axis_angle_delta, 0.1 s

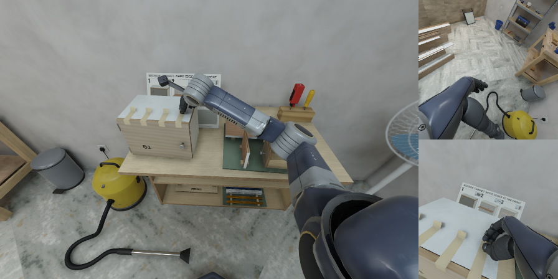R 679 -115 237, 31 30 -90, 89 -42 17, 0, tips 15 42 123, 23 58 125, 7 53 125, -10 40 63, -21 39 57. L 328 436 288, 78 5 -62, 37 -84 39, 96, tips 15 12 123, 21 -106 124, 4 -106 125, -13 -107 122, -28 -104 102. Base. Head -20 43. Camera 111 -27 598, 69 -25 -68, -34 -94 0

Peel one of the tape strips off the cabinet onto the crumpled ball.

right position: -0.8 0.4 0.5; rotation: 0.35 0.93 -0.15 0.4; gripper: 0.0; thumb: 0.1 1.0 -0.3; index: -0.1 -0.5 -0.1; middle: -0.1 -0.7 -0.2; ring: 0.0 0.0 -0.3; little: 0.1 0.1 -0.2
left position: 0.0 0.0 0.0; rotation: 0.67 -0.74 0.01 0.1
base: 0.0 0.0 0.0
